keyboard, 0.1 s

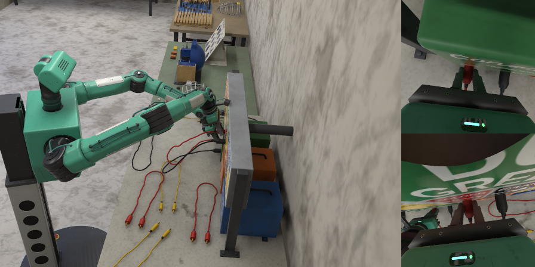R 167 1032 1493, 48 88 -2, -5 0 -100, 22. L 174 1237 1701, 46 89 -1, -4 1 -100, 22. Base. Camera 1287, 4 58 82, 100 -7 0

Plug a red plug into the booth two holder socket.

R> d1 x22 L> x22 B -1 0 0.0
